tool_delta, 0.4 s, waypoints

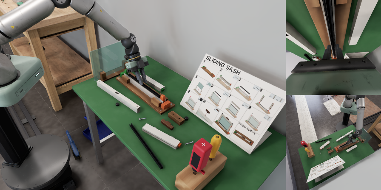R 0 673 932, 32 87 -38, 77 0 64, 16. Base. Camera 742, 0 63 77, 100 0 0

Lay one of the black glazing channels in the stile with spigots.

R498500497501501500489 B500500500
